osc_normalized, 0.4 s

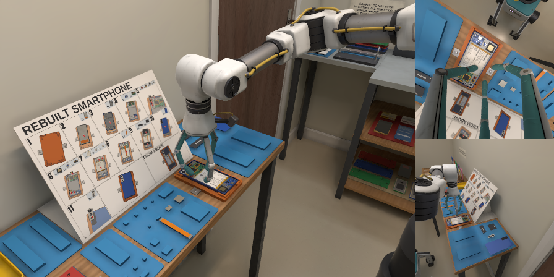R 522 -57 57, 0 -6 -100, 6 100 -6, 41, tips 0 -26 200, 24 14 199, -24 14 200. Base. Camera 149 524 612, 44 -72 -54, -85 -53 1

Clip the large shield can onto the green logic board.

[0.033, 0.230, -0.017, -0.023, 0.005, -0.001, 0.65, 0.000, 0.004, 0.000, -0.008, -0.004, -0.003, 0.015, -0.005, -0.003, 0.000, 0.000, 0.000]
